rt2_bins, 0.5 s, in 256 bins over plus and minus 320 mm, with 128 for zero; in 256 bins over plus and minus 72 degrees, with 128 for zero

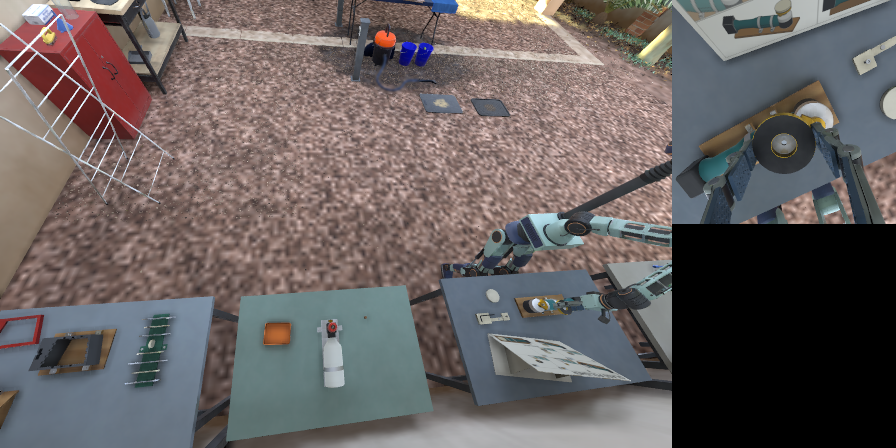R 433 -174 1001, 0 1 -100, -25 -97 -1, 73. Base. Camera 455 -1507 2117, -45 13 -88, 10 99 10

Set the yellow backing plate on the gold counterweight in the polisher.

0 111 116 120 128 128 104 135 128 128 128
